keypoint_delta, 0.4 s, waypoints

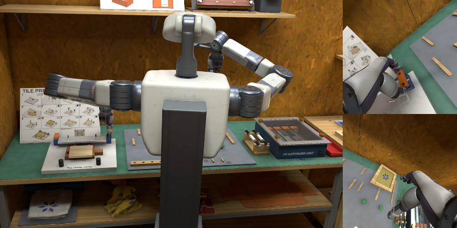R 215 463 1762, 0 100 0, 5 0 100, 96, tips 15 -12 123, 21 106 124, 4 106 125, -13 107 122, -28 104 102. L -301 777 1771, 0 100 0, 16 0 -99, 50, tips 15 -15 124, 23 -80 125, 7 -80 125, -10 -42 56, -22 -41 51. Base. Camera 869, 1 36 93, 100 -4 0

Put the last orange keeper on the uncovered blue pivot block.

R501500500 L495502500498501515502501486t502471493i499515498m500515496r500500501l501500501
